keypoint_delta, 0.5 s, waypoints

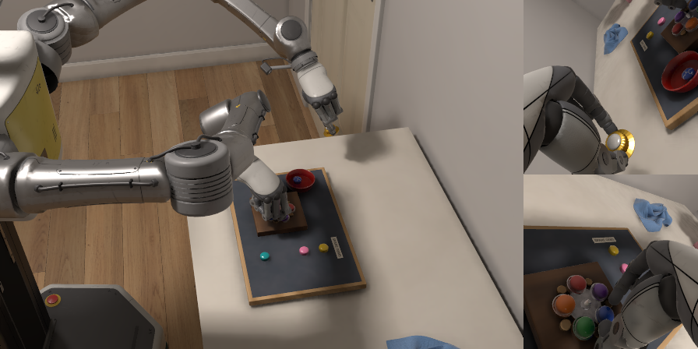R 0 1038 1006, 4 100 -3, 72 -5 -69, 10, tips 17 32 122, 18 70 124, 7 47 79, -11 44 70. L 143 976 1232, 38 92 -12, -25 23 94, 11, tips 15 -30 134, 16 -68 136, 7 -48 68, -11 -46 60. Base. Camera 1082, -1 68 74, 100 2 0

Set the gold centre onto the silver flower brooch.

R488461454524500500530494494t500500500i500500500m500500501r500499501 L481500459492501491494504516t504488497i502512496m500500501r500501501 B500500500
